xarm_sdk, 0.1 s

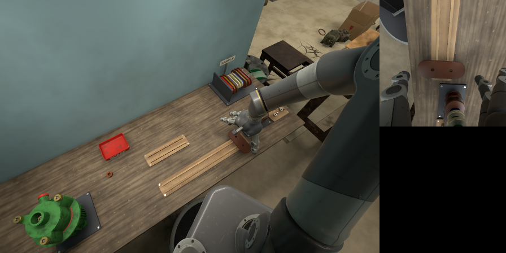R 463 156 75, 1 1 -100, 48 88 1, 152, tips 0 -92 176, 30 124 157, 0 89 178, -30 125 157. Base. Head 29 60. Camera -2 189 846, 44 24 -87, 49 -87 0
arm.set_servo_cartesian([463.3, 156.5, 75.1, 179.3, 0.0, 151.4])
arm.set_gripper_position(850)
arm.move_thumb(0.0, -91.6, 176.4)
arm.move_index(30.3, 124.3, 157.4)
arm.move_middle(0.0, 89.3, 178.0)
arm.move_ring(-30.3, 124.5, 157.0)
base.move(0.0, 0.0, 0.0)
head.move(29.0, 60.1)

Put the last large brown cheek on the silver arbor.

arm.set_servo_cartesian([463.4, 156.5, 70.7, 179.2, 0.0, 151.4])
arm.move_thumb(0.0, -91.5, 176.6)
arm.move_index(30.3, 124.0, 157.8)
arm.move_middle(0.0, 89.1, 178.0)
arm.move_ring(-30.3, 124.6, 157.3)
